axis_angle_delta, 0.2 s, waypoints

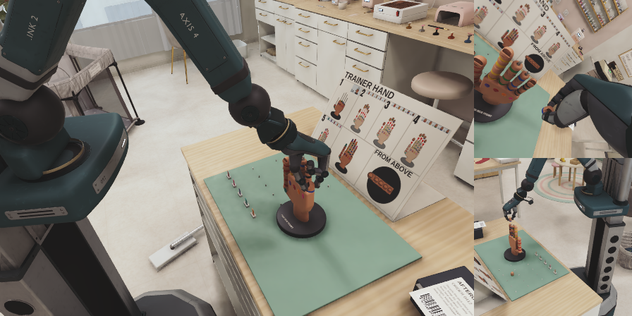R 571 12 221, 3 -14 -99, 98 20 0, 4, tips 15 33 124, 16 59 125, 6 45 63. Base. Camera 465 -512 685, -7 81 -58, 99 0 -12

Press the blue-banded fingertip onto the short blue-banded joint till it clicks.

position: -0.1 4.0 3.5; rotation: 0.07 -0.01 1.00 4.0; gripper: 0.0; thumb: 0.1 1.1 -0.3; index: 0.2 -0.9 -0.3; middle: 0.0 0.0 0.0
base: 0.0 0.0 0.0
